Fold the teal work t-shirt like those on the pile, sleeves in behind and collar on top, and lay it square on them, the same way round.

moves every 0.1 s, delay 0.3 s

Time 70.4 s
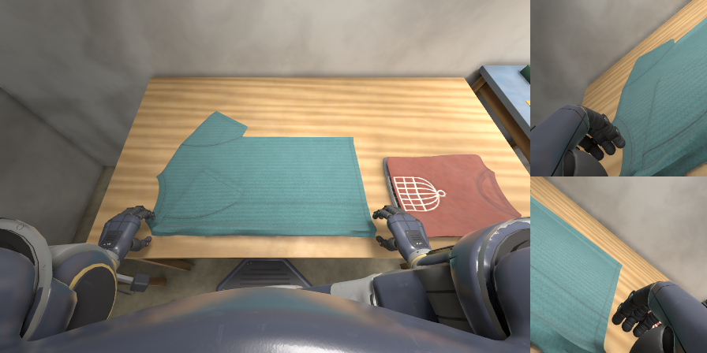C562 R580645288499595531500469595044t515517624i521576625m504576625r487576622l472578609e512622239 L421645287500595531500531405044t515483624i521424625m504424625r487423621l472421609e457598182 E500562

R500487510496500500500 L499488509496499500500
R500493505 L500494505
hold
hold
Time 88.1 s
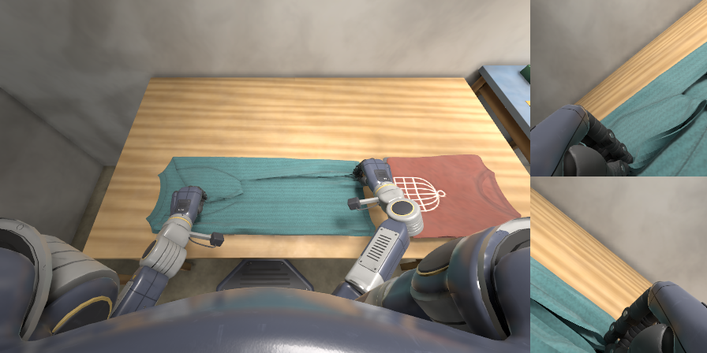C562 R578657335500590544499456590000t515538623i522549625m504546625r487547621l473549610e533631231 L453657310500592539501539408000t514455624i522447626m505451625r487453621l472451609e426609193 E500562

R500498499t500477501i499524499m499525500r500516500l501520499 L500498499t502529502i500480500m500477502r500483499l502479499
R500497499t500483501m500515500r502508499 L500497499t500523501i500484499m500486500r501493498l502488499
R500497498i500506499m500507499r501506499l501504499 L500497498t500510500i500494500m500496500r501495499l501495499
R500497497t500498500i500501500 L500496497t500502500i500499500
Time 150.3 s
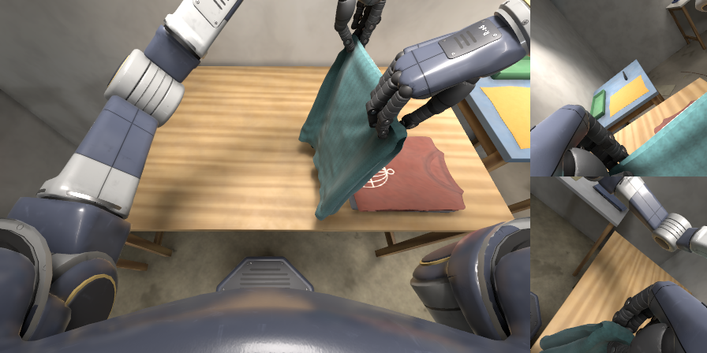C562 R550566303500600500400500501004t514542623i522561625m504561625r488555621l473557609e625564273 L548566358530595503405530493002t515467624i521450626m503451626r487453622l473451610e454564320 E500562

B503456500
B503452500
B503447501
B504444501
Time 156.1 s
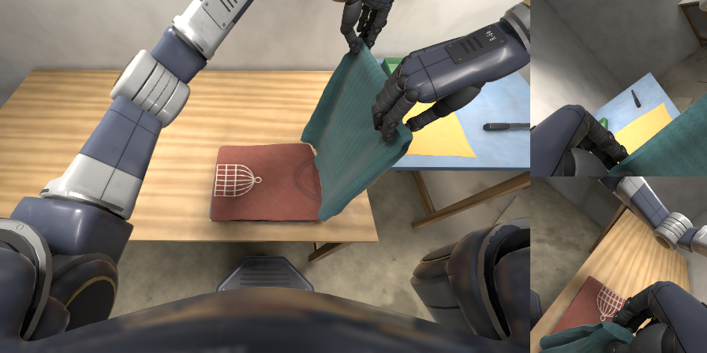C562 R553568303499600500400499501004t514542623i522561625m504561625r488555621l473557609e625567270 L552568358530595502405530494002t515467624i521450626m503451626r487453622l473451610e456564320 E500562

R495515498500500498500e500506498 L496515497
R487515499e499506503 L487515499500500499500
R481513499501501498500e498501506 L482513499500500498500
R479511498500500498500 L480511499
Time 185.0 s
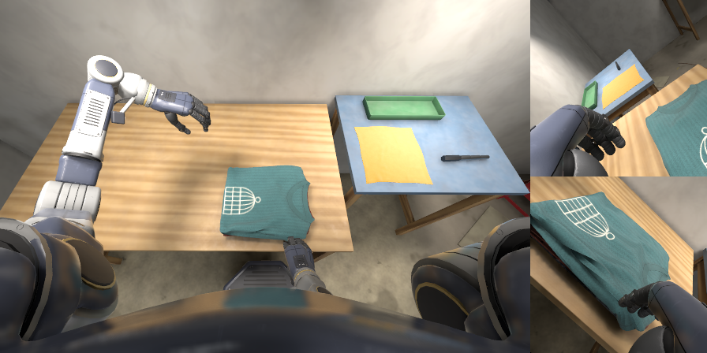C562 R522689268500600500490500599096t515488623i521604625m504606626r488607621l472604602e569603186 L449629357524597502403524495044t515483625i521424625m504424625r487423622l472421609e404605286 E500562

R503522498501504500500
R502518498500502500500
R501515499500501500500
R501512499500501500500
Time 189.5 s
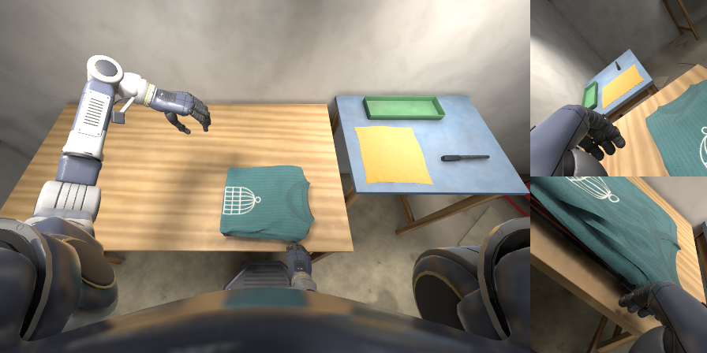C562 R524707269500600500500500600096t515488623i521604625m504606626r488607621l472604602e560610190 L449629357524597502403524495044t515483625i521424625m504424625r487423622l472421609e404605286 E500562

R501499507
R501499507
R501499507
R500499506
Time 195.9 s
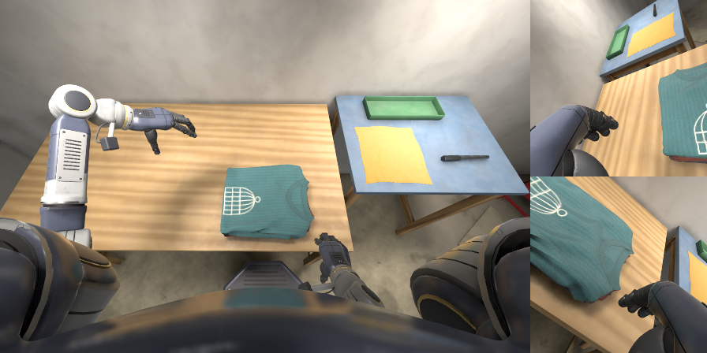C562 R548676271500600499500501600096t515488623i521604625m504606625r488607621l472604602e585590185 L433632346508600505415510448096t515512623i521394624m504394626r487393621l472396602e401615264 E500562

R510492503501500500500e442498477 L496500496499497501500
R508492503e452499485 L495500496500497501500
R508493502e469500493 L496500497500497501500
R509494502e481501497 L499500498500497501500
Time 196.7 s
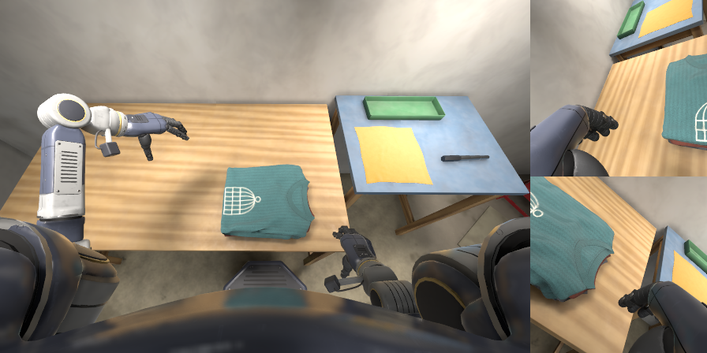C562 R559668274500600499500501600096t515488623i521604625m504606625r488607621l472604602e565587177 L428633343504600504423506436096t515512623i521394624m504394626r487393621l472396602e402617259 E500562

R524487509e519501504 L494500494499493501500
R521490507e516500504 L494500495499494501500
R518492506e510502504 L495501496499496501500
R515494506e504506503 L496501497499497501500
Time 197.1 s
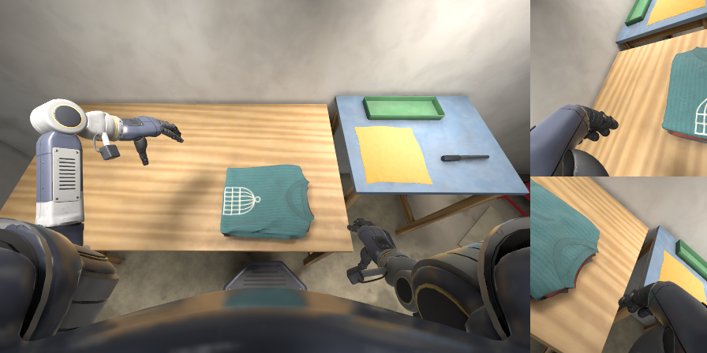C562 R570662278499600499499501600096t515488623i521604625m504606625r488607621l472604602e573587179 L424633340502600502431502428096t515512623i521394624m504394626r487393621l472396602e402619255 E500562

R511496504e498508502 L498500497499497501500
R507498502e496506501
R504499501e497504500 L499500498
R502499500
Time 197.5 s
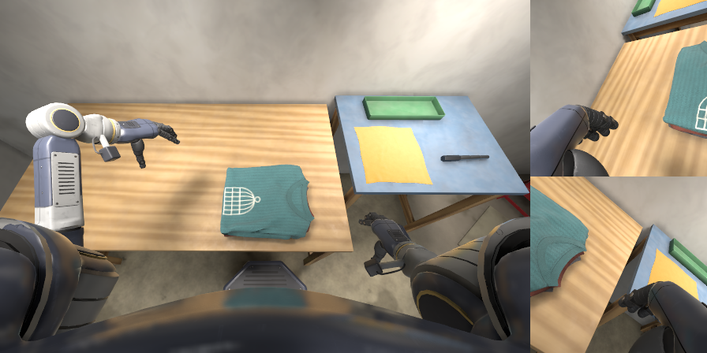C562 R576659281499600499499501600096t515488623i521604625m504606625r488607621l472604602e576589180 L423633339500600500435500424096t515512623i521394624m504394626r487393621l472396602e403619254 E500562

hold
hold
hold
hold
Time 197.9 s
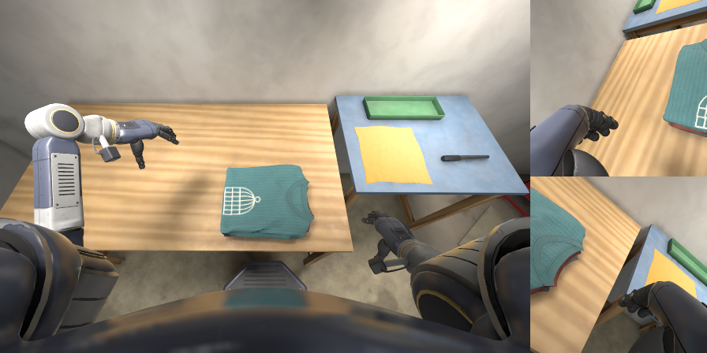C562 R577659282500600499499501600096t515488623i521604625m504606625r488607621l472604602e575590180 L422634338500600500435500424096t515512623i521394624m504394626r487393621l472396602e403619254 E500562

R500500499
L499499500
R500500499
hold
R500500499
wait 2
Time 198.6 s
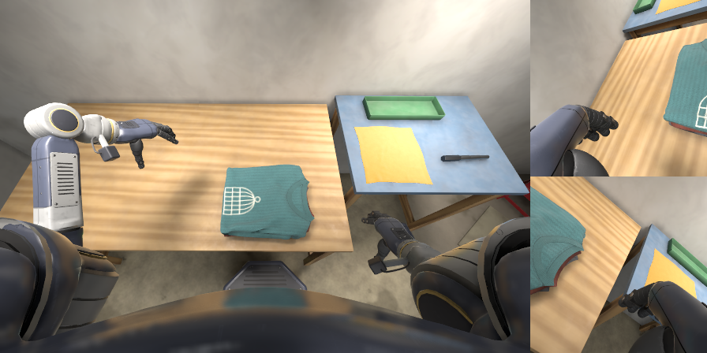C562 R577659282500600499499501600096t515488623i521604625m504606625r488607621l472604602e575590180 L422634339500600500435500424096t515512623i521394624m504394626r487393621l472396602e403619254 E500562

hold
hold
hold
hold
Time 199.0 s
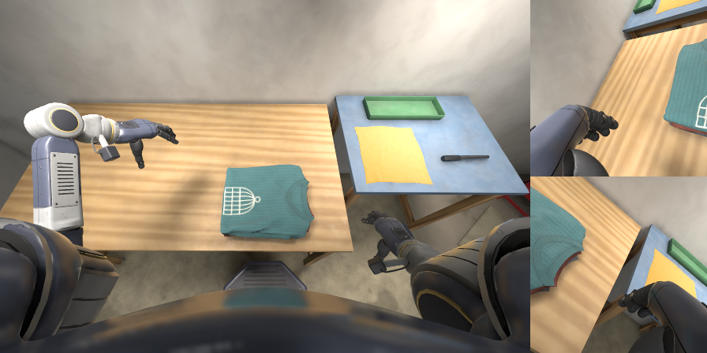C562 R577659282500600499499501600096t515488623i521604625m504606625r488607621l472604602e575590180 L422634339500600500435500424096t515512623i521394624m504394626r487393621l472396602e403619254 E500562

hold
hold
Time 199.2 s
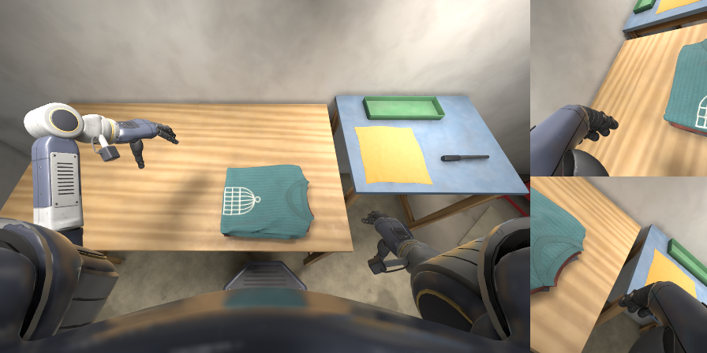C562 R577659282500600499499501600096t515488623i521604625m504606625r488607621l472604602e575590180 L422634339500600500435500424096t515512623i521394624m504394626r487393621l472396602e403619254 E500562

hold
hold
hold
hold
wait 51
done
